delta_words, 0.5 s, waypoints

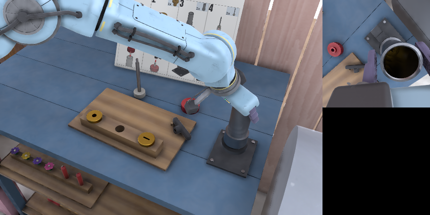R 174 501 540, 42 87 26, 53 -1 -85, 60. Camera 1483, -1 69 72, 100 1 0

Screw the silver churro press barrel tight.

R left 12 near 15 ccw 41 open 1
